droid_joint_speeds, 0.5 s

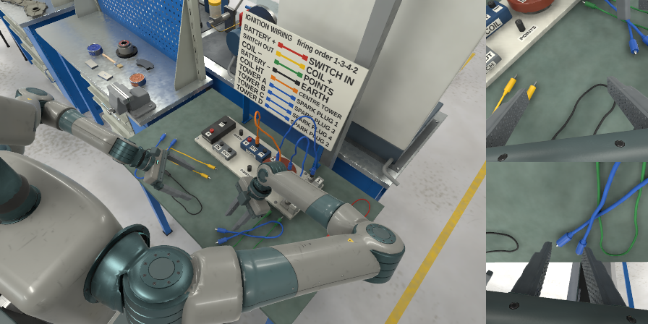R joints 70 48 -98 115 97 -66 94, 412 -157 78, -35 33 -88, -57 -82 -9, 46. L joints 59 49 -99 132 22 -43 43, 460 59 87, 36 -61 -71, -87 -50 -1, 119. Torso joints 855. Base. Camera 31 -410 1005, 53 30 -80, 49 -87 1

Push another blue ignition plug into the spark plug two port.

[-0.16, 0.00, 0.02, -0.12, 0.32, -0.03, -0.16, 0.64, 0.01, 0.00, -0.01, 0.01, -0.01, 0.00, 0.01, 0.07, 0.000, 0.000, 0.000, 0.000]
